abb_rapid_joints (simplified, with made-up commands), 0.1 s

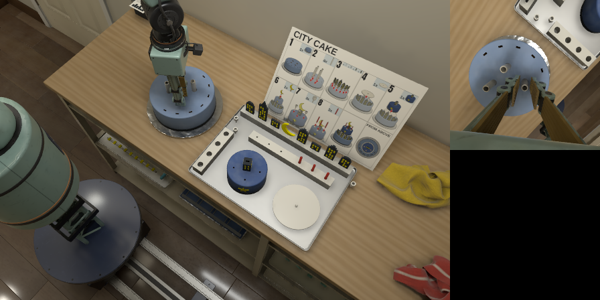R joints 32 37 135 -1 8 30, 488 -282 122, -1 0 -100, -87 -49 0, 28. Torso joints 220. Base. Camera 18 -824 1044, 37 30 -88, 58 -81 -3
MoveAbsJ [31.5,37.1,134.7,-1.0,8.5,30.3], v10, fine, tool0;
g_MoveTo 28.0;
Set_torso [219.5];
Set_base [0.0,0.0,0.0];

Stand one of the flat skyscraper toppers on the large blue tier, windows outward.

MoveAbsJ [31.5,36.4,134.7,-1.0,9.1,30.3], v30, fine, tool0;
Set_base [0.1,0.2,0.0];
